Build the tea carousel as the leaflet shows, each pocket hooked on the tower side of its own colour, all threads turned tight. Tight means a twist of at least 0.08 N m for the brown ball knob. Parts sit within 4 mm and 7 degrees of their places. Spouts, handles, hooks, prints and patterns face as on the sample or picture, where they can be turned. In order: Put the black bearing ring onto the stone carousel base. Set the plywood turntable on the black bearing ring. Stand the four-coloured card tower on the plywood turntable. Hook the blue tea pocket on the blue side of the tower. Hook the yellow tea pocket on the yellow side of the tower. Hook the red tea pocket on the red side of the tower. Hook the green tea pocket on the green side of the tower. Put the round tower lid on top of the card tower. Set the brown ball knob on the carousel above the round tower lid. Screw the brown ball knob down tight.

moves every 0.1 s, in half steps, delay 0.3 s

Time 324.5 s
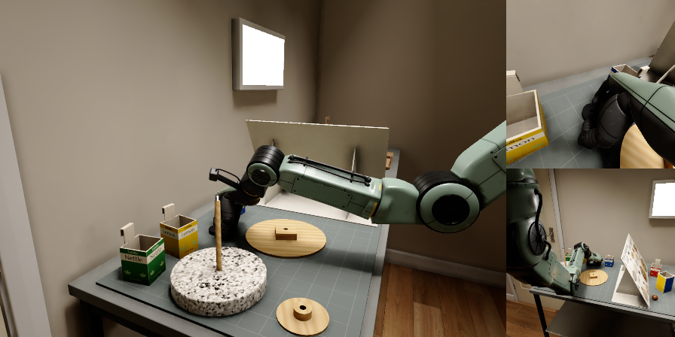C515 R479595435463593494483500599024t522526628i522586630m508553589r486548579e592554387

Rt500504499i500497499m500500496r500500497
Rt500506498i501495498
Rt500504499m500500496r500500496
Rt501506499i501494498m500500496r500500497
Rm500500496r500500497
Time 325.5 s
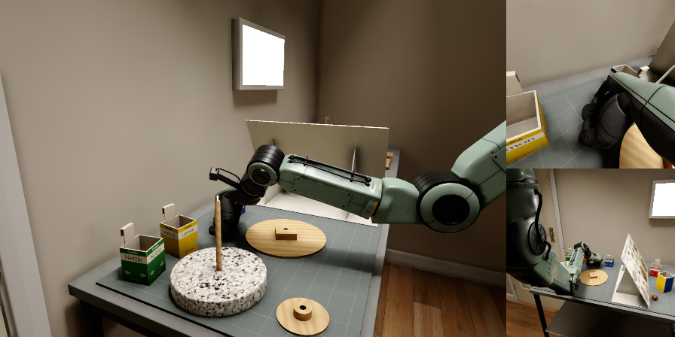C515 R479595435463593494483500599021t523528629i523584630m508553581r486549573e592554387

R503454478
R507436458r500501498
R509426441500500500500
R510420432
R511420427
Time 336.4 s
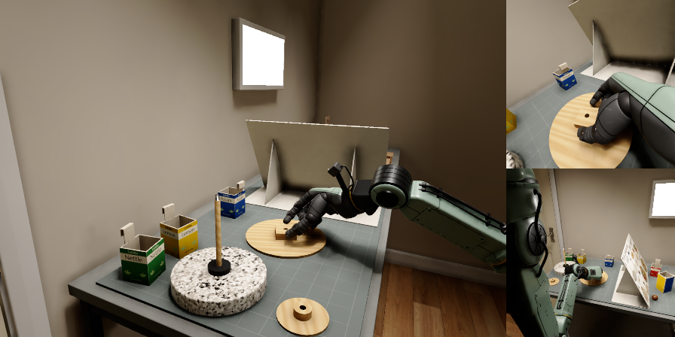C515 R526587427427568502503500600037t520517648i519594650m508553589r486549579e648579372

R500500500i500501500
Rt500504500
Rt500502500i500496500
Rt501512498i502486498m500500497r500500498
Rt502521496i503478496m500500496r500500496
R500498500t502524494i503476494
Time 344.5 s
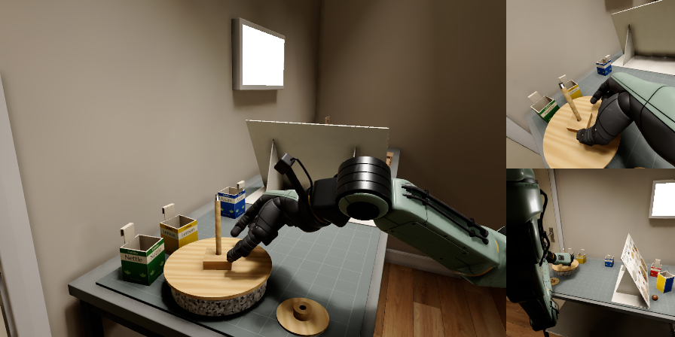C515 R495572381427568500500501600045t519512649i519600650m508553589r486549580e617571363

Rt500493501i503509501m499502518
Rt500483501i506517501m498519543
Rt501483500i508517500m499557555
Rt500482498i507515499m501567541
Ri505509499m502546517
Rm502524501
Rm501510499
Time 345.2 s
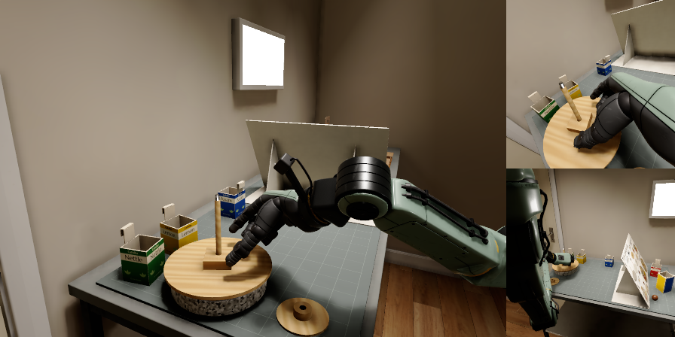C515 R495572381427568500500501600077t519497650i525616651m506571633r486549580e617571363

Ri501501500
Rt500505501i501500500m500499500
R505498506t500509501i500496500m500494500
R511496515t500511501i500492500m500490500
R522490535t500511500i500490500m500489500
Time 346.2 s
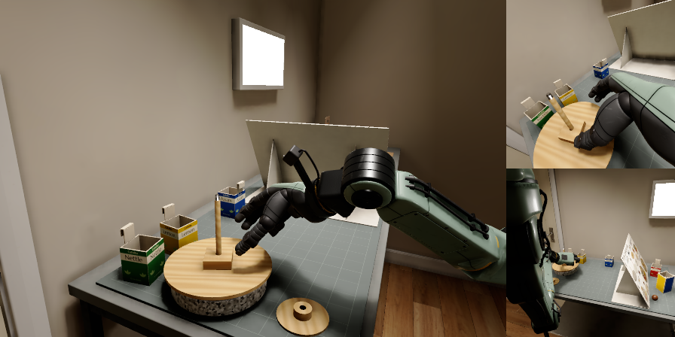C515 R500570388427568500500501600091t519502649i531613650m508612650r486549580e621573366

R541438572502498501500t501500500
R539436570502496501500t500501500i500499500
R539436570i500498500m500499500
R541436572500498500500
R542438573502496501500
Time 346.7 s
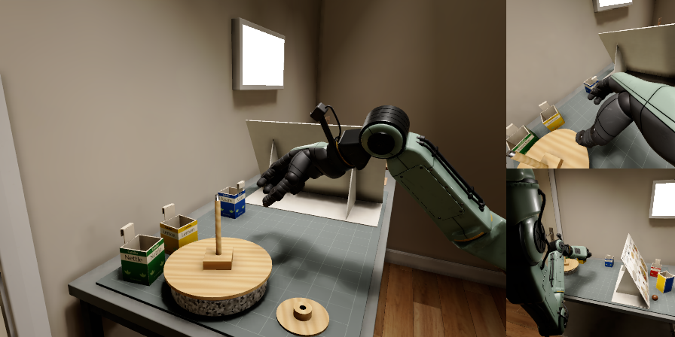C515 R512555409427568497497501600078t519508649i530606650m508605650r486549580e624574373

R541440574501496503500
R541442574
R543442576502498501500
R543446578502496501500
R545448579
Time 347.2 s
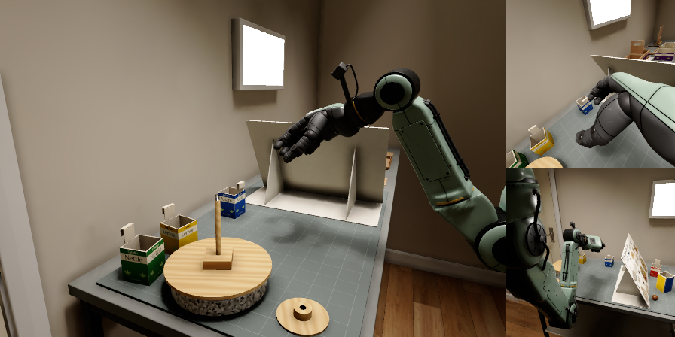C515 R523537429426567494493501600077t519508649i530604650m508604650r486549580e619571384

R548452579500498500500
R548456579500496500500
R550462583
R553470585500498500500
R555482586500498500500
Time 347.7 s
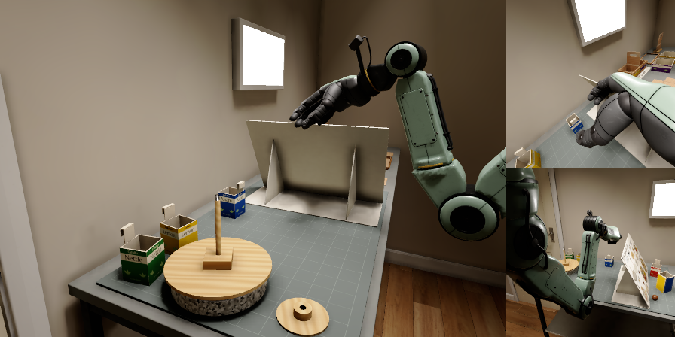C515 R536522450426566493490500600077t519508649i530604650m508604650r486549580e615565402

R556496585501498498500
R556512585501498498500
R555524582501498498500
R553538578501498498500
R551548574502498497500
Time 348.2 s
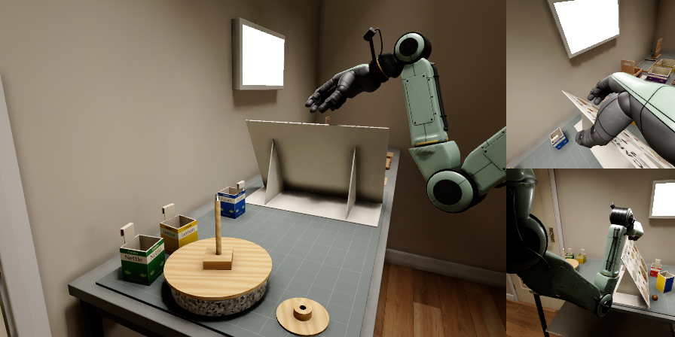C515 R551516474426567490487501599077t519508649i530604650m508604650r486549580e621558420

R551554571
R547558569501500498500
R546562568499500497500
R545564565499500497500
R545568565501500498500
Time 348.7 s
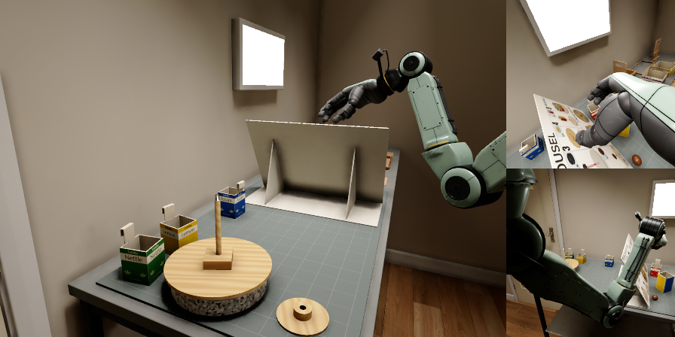C515 R565527496428569488484500599077t519508649i530604650m508604650r486549580e634560425

R542570563501500498500
R539570560501500498500
R534570557
R523564545501500498500
R510552528
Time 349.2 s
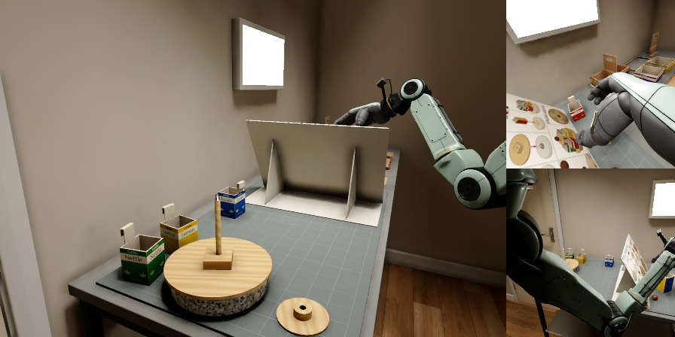C515 R578546514430570487483501598077t519508649i530604650m508604650r486549580e643561426

R503534514
R498516503
R496504499
hold
hold
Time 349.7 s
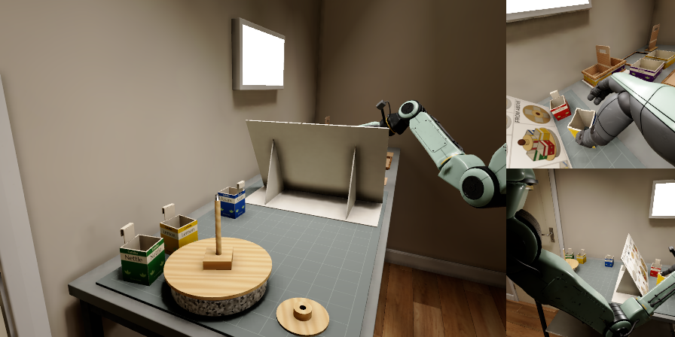C515 R583561525430570486482501598077t519508649i530604650m508604650r486549580e646561427

R496510499
R488522496t500502500i500498500m500498500
R481536496t500505500i500495500m500495500
R476546496i500495500m500495500
R479540495t500505500i500495500m500495500
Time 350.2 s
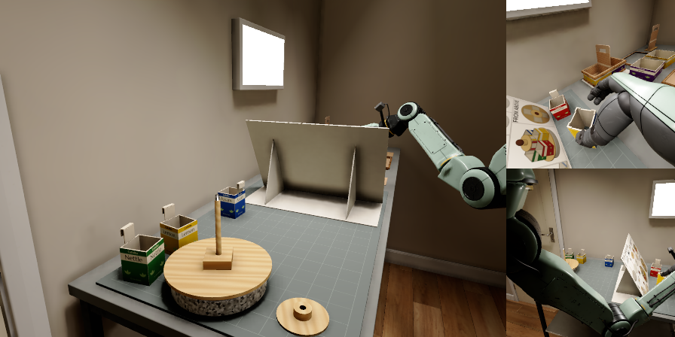C515 R582563525430571487482500598077t519508649i530604650m508604650r486549580e646561426

R485526497t500504500i500495500m500495500
R494512498502500501500t500504500i500495500m500495500
Rt500504500i500495500m500495500
Rt500504500i500495500m500495500
Rt500504500i500495500m500495500
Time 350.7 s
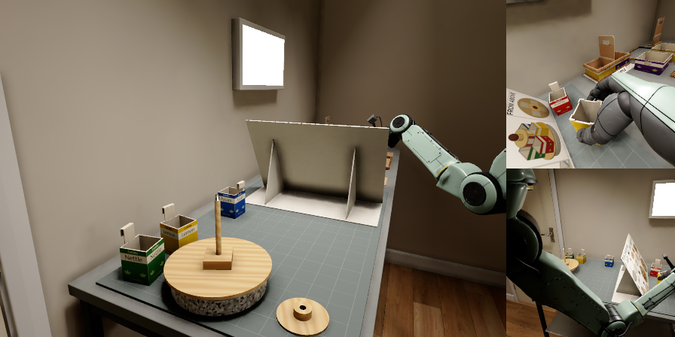C515 R577573524430571487482500598064t520514649i530597650m508598650r486549580e644563423

Rt499500500i501500500m500499500
Rt500504500i500499500m500499500r500500499
Rt501509499i500498500m500497499r500500496
Rt501511499i499496500m500496499
Rr500500496
R500488500t500511499i499493499m500493499r500500497
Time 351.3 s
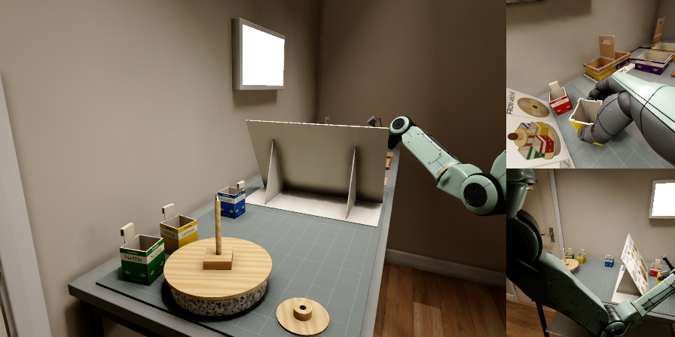C515 R577573524430570487482500598056t519517649i531593650m508593650r486549579e644563423

R498472499500498500500r500500497
R492446497500494500500r500501497
R485426494500490500500t501511499r500501497
R471412490500482500500
R457406485500474500500r500501497
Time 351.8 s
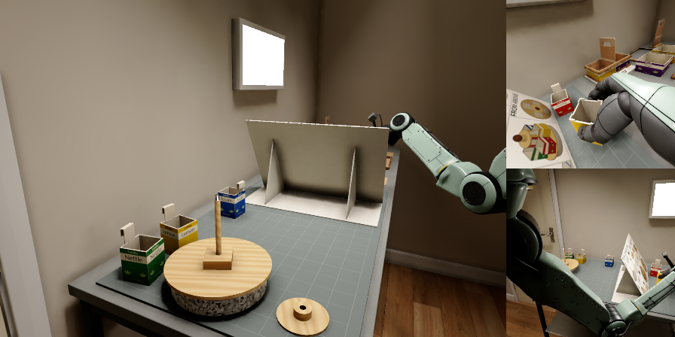C515 R577569524430570486481500598054t519518649i530592650m508592650r486549573e644563424

R448408481498468499500
R441412476498464499500
R438416474500464500500r500501498
R435418475500466500500
R434418472499468502500
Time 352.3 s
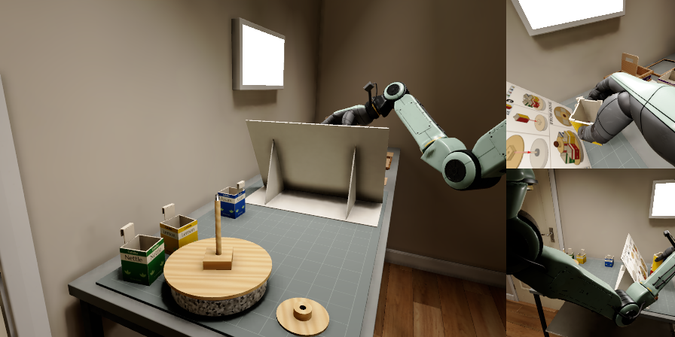C515 R566544519436571471459500591054t520518649i530592650m508592650r486551569e639552436

R431420470499470502500
R432422468500472500500
R430424464500472500500
R428428460500474500500
R427430457500478500500
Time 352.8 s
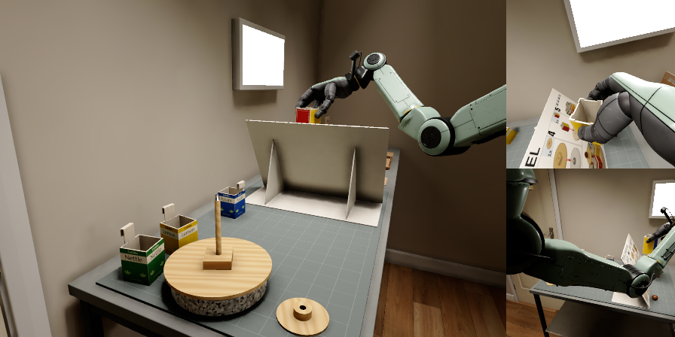C515 R548522510448571452433501574054t520518649i530592650m508592650r486551567e628534449

R429434451500478500500
R428442446500478500500
R427450437500480500500
R427456433502482501500
R429464427502482501500
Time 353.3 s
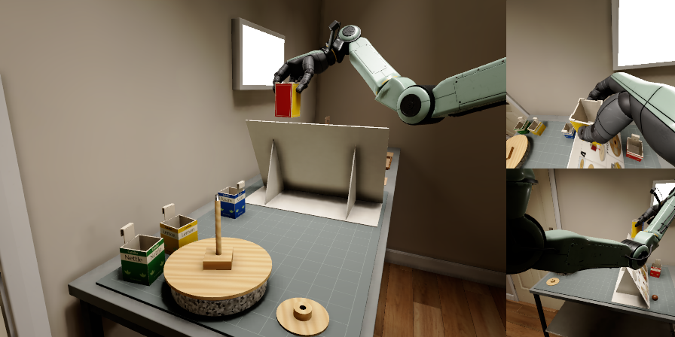C515 R529502497462571441417501555054t520518649i530592650m508592650r486551567e613514454

R431472421500482500500
R437480418500484500500
R443486420499486502500
R457494432499490502500
R470500448500494500500
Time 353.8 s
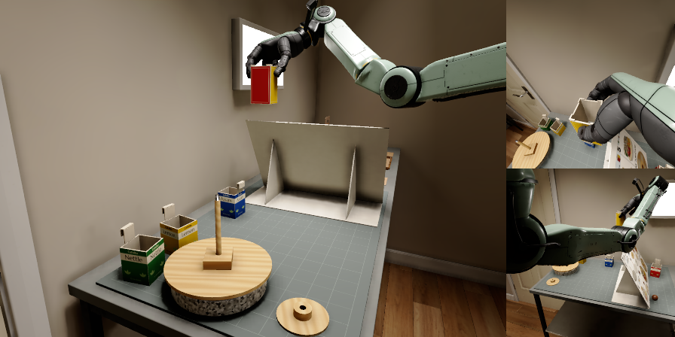C515 R509492476473571435408501539054t520518649i530592650m508592650r486551567e598503449

R484502470500496500500
R494500488
hold
hold
R496500488500498500500
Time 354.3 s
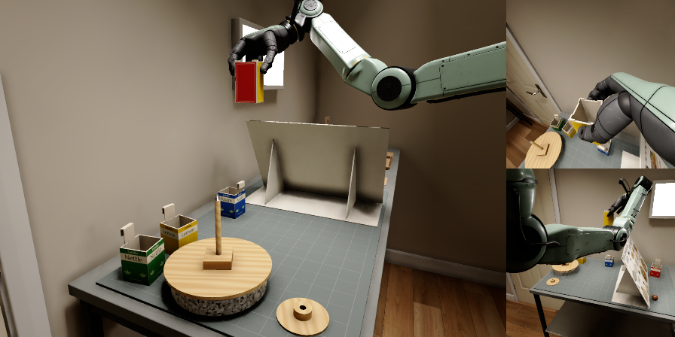C515 R501491462478571433405501532054t520518649i530592650m508592650r486551567e590504442

R489502473500496500500
R481508450500494500500
R474514431500492500500
R474522414500492500500
R478528405500490500500
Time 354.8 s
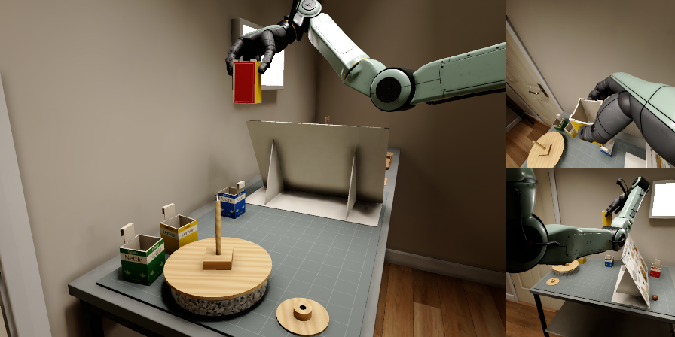C515 R499492458479571433405501530054t520518649i530592650m508592650r486551567e589504441

R481532400498490499500
R486534400498490499500
R490538401498490499500
R490538401498490499500
R488536402500490500500
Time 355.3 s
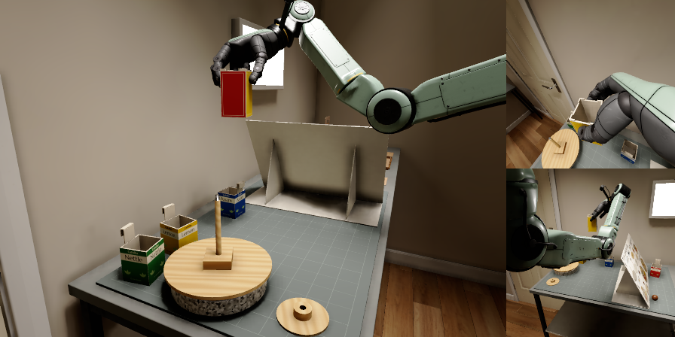C515 R493499432485571431402501522054t520518649i530592650m508592650r486551567e583516429

R486536400500488500500
R486536400497486501500
R483536401497486501500
R484542404500486500500
R484548411500486500500
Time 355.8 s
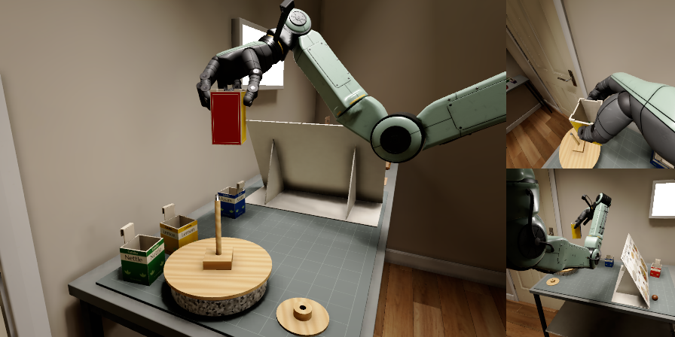C515 R490510404493571430401502512054t520518649i530592650m508592650r486551567e580529414

R487564438498490499500
R494580467
R498586489499498502500
R500586500
R501586503
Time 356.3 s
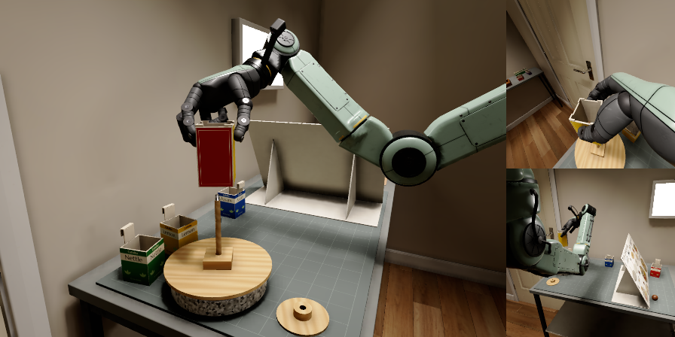C515 R487524382501571429400502500054t520518649i530592650m508592650r486551567e580537401

R502586501
R502572501
R500556500
R500534500
R501516498
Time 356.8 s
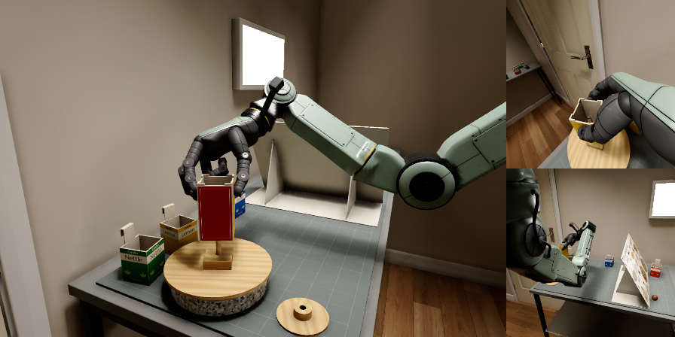C515 R486548381501570429400501499054t520518649i530592650m508592650r486551567e587547397

R500504500
hold
hold
hold
hold
R501502498
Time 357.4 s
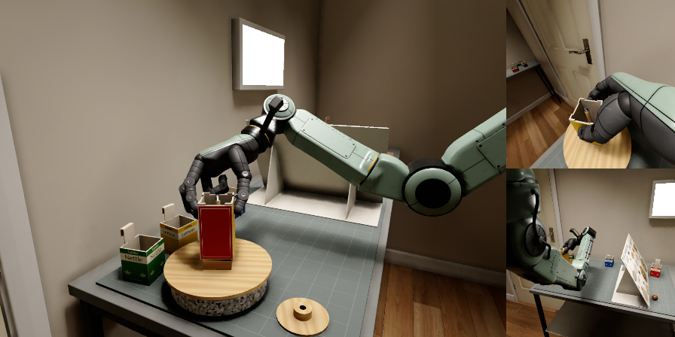C515 R486555381501570429400501500054t520518649i530592650m508592650r486551567e590550396

R501506498
R501510498
R501508498
R500506500
hold
R501504503
R499506502
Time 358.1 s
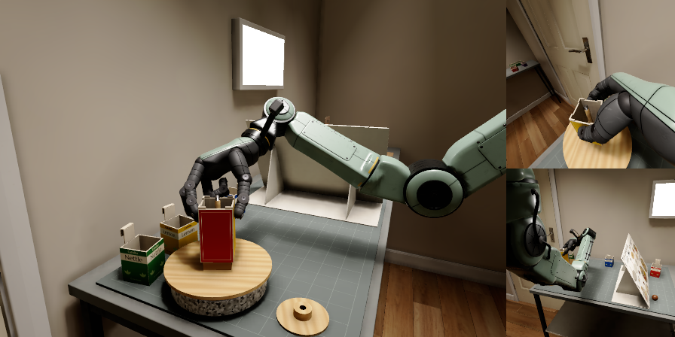C515 R487557381501570429400501500054t520518649i530592650m508592650r486551567e591551395

R500510500
R501514498
R501516498
R500514500
hold
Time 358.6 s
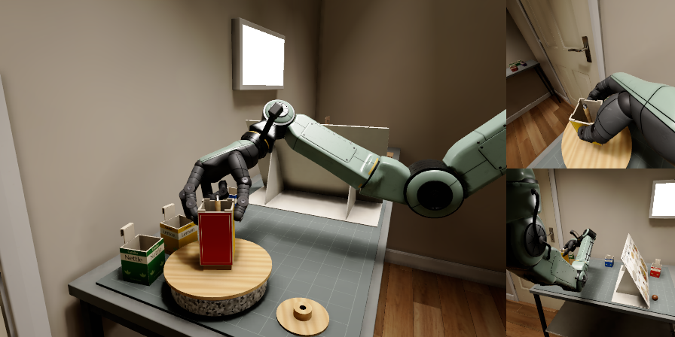C515 R486558381501570429400501500054t520518649i530592650m508592650r486551567e591551395

hold
R502500501502498501500t500508499i500496500m500496499
Rt500503500i500499500m500498500
R500500500500500500500t500499500i500501500m500501500
hold
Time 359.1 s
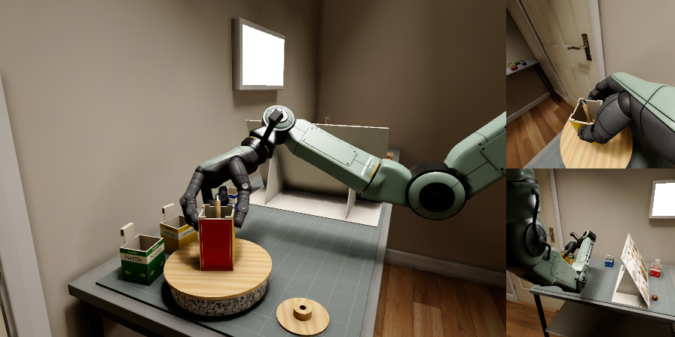C515 R486561381501570429400501500054t520518649i530592650m508592650r486551567e592552395

Rt500499500i500501500m500501500
Ri500501500m500501500
Rt500497500i500503500m500503500
Rt500494500i500507500m500507500r500499503
Rt500491500i500510500m500510500r500499506
R500500500t500494500r500499507
Rr500499507
R500498500r500499506
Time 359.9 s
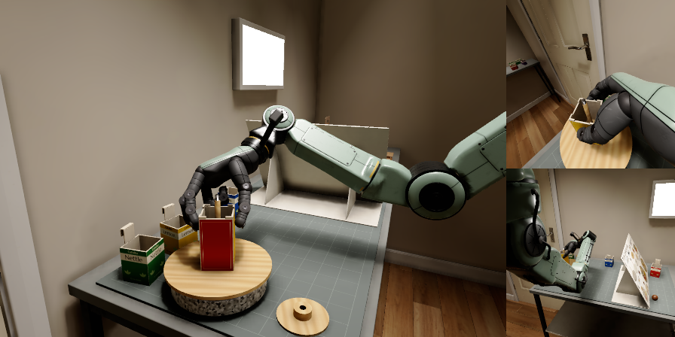C515 R486561381501571429400501499063t520514649i531596650m508596650r486551568e592552395

R501490506t500497500i500504500m500504500r500498505
R500482514503502499500t500494500i500507500m500507500
R500482532510504500500
R502486547520508499500
R502494557527510499500
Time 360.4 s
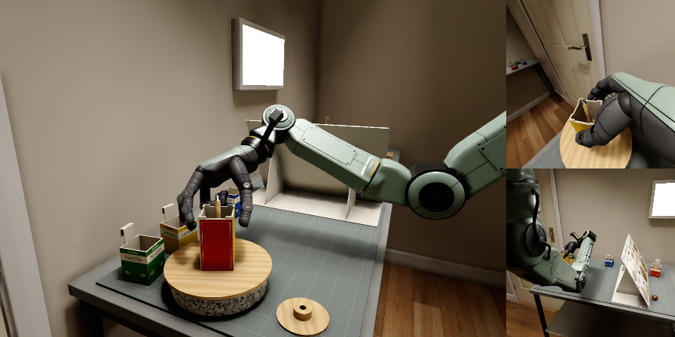C515 R487560381501571429400501499078t520507649i531605650m509605650r486549578e591551395

R500500563530512499500
R500504563531512497500
R500506563534512497500
R500506563534512497500
R500504563532512495500
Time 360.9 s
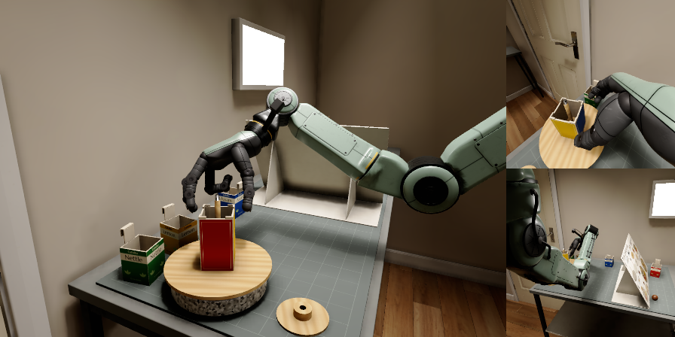C515 R486558395497583444400501507089t520502649i531610650m509611650r486548579e590550398

R499506562533512494500
R497506564533512494500
R497506561532512493500
R499508562533514491500
R499508562533514491500
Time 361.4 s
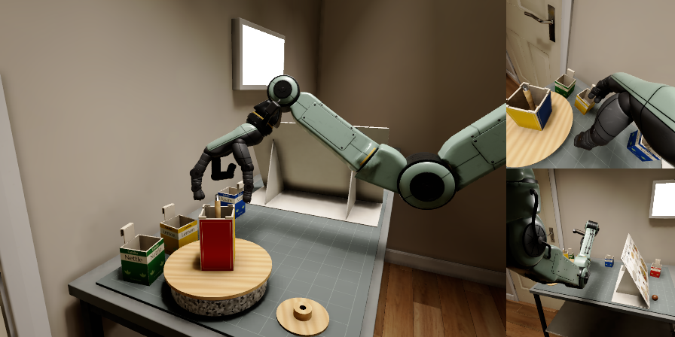C515 R486561414495596473402501519089t520502649i531610650m509611650r486548579e589548399

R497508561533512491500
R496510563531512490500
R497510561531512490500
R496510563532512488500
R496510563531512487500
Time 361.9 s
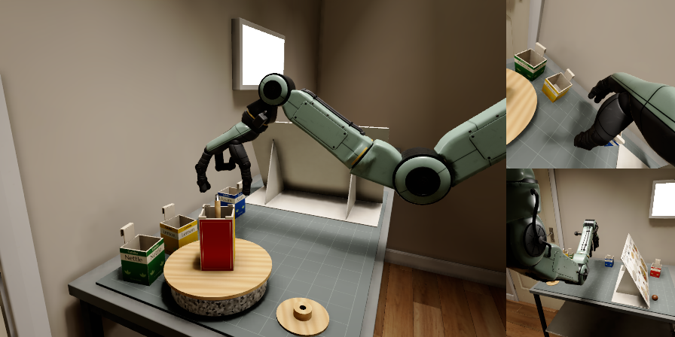C515 R486563434502600503405501532089t520502649i531611650m509611650r486548579e586545398

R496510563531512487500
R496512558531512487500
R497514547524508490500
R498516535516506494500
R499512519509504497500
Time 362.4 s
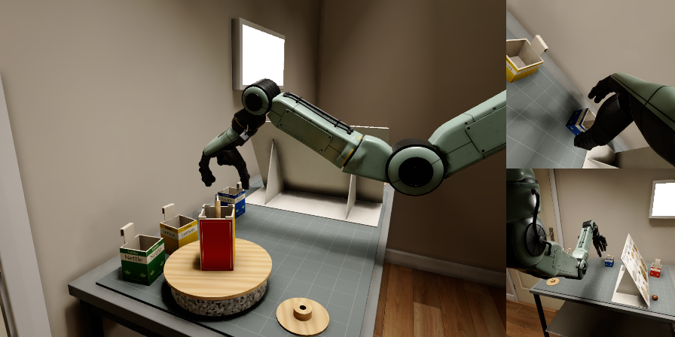C515 R485565453515594530410501543089t520502649i531611650m509611650r486548580e581540398

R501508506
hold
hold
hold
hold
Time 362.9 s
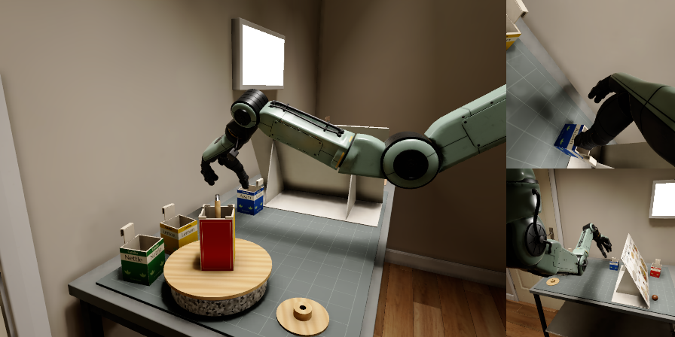C515 R485568462523588541412500548089t520502649i531611650m509611650r486548580e579537398

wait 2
R499492497
R498484496
R494468491
R494454488
R493442485
R491438484
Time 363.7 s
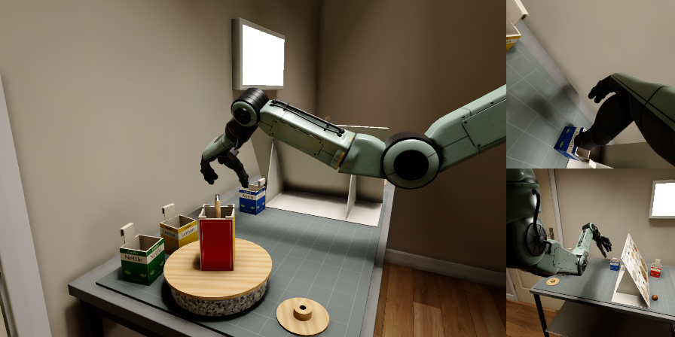C515 R485566461522588541412500548089t520502649i531611650m509611650r486548580e579537398

R492448487
R494462491
R497480493
R498490499
R500496500
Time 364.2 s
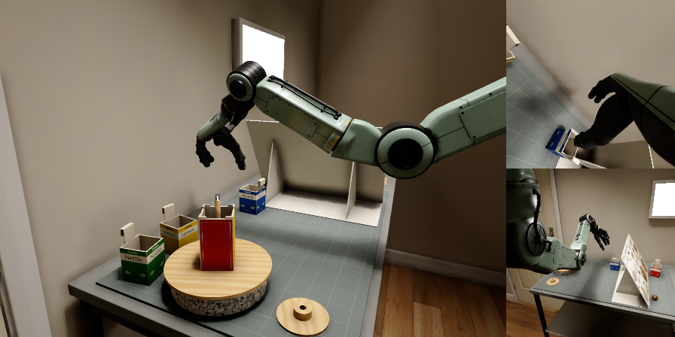C515 R483552457522588541412499548089t520502649i531611650m509611650r486548580e574531397

hold
hold
hold
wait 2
R511498505
R524498511
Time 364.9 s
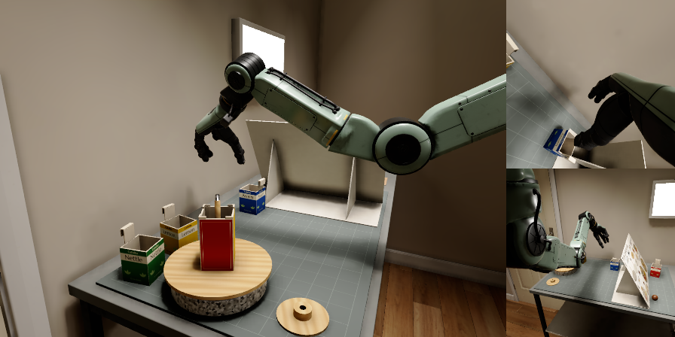C515 R483549456522588541412500548089t520502649i531611650m509611650r486548580e573530397

R539516522
R547540530
R554564537
R553572536
R543564532
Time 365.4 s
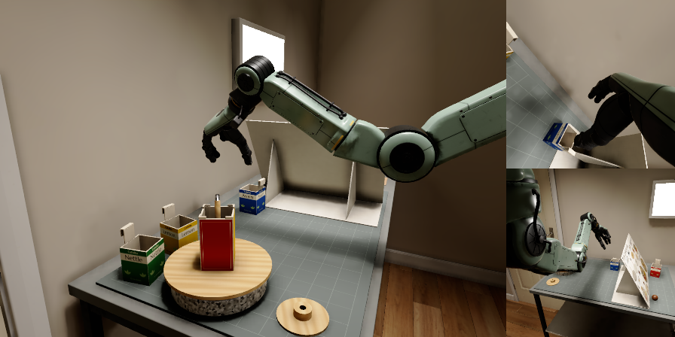C515 R489551460522588541412500548089t520502649i531611650m509611650r486548580e577534398

R530548523500502500500
R516528511
R505512503
hold
hold
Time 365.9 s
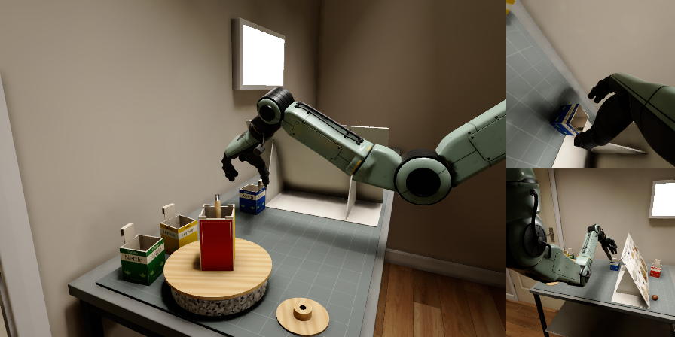C515 R500568468522588541413500549089t520502649i531611650m509611650r486548580e588546400

hold
R502512504
R504526508t500501500i500499500m500499500
R506540509t500504500i500496500m500495500
R506546512
R506540512t500504500i500496500m500495500
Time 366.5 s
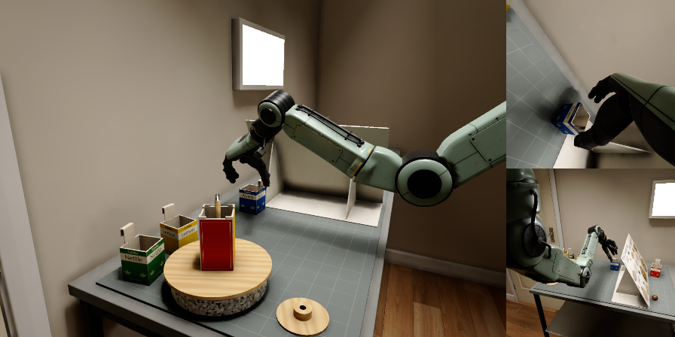C515 R501569469523588541413500549089t520502649i531611650m509611650r486548580e589547400

R504530508500500500500t500504500i500496500m500495500
R503514502t500504500i500496500m500495500
R502504501t500504500i500496500m500495500
Rt500504500i500496500m500495500
Rt500504500i500495500m500495500
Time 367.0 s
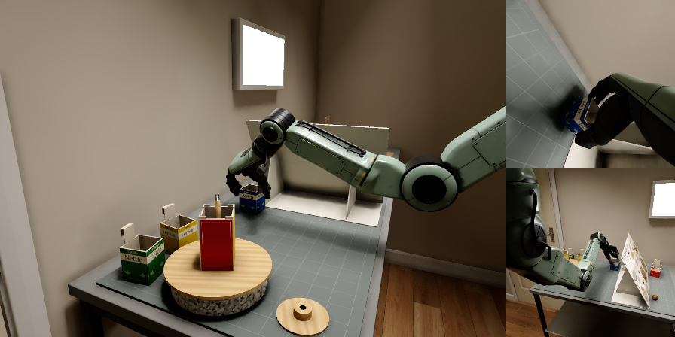C515 R502580471523588541413500549079t520507649i531605650m508605650r486548580e592550401

Rt500504500i500495500m500494500
Rt499504500i500495500m500494500
Rt499504500i500495500m500494500
Rt500504500i500495500m500494500
Rt500504500i500495500m500494500
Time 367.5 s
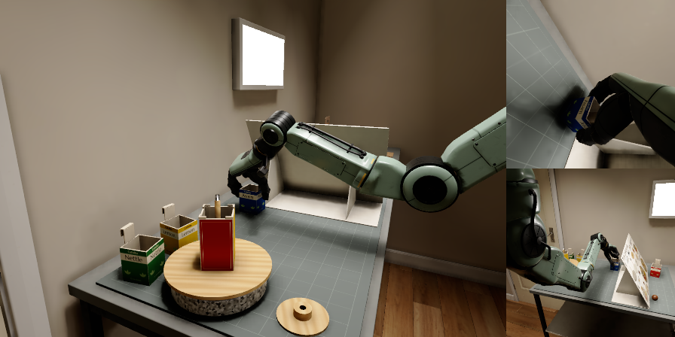C515 R502580472523588541413500549066t520513649i531598650m508596650r486548580e592550401

Rt500499500i500495500m500499499
Rt500499500i500495500
Ri500499500
R501498498t501506500i500499500m500496500
R499490497500502500500t501511499i500498499m500495499r500501497
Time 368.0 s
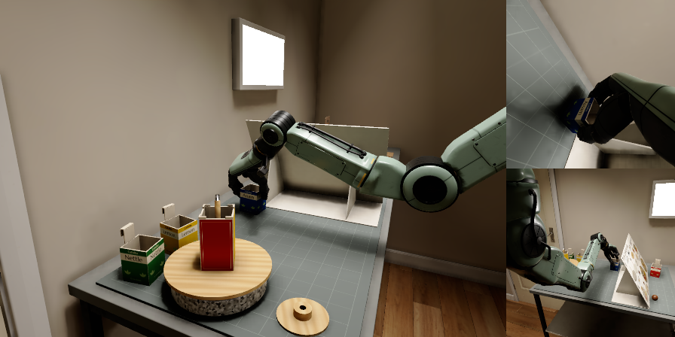C515 R502580472523588541413500549056t519516649i531591650m508590651r486548580e592550401

R497482491500506500500t501513499i500496499m500494499r500500496
R493482468500516500500t500511499
R486490447499526497500t500511499i499494500m500493499r500500497
R483492433499534497500r500500497
R481492429501538498500r500500497
